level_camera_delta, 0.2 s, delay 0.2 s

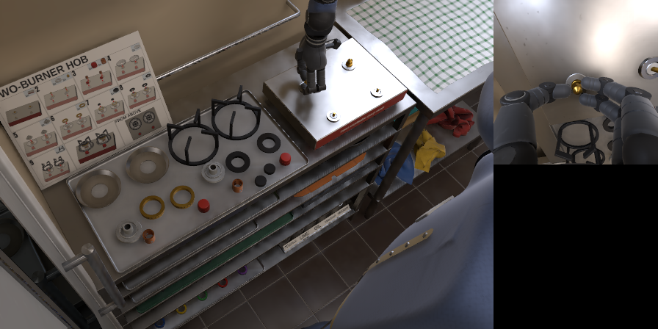R 230 1147 1010, 0 100 0, 30 0 -95, 14, tips 0 -19 158, 15 17 160, -15 17 160. Base. Camera 1229, 4 85 53, 100 -4 0

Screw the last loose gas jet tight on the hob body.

R499501499500410500501t500500500i500500500m500500500 B500500500
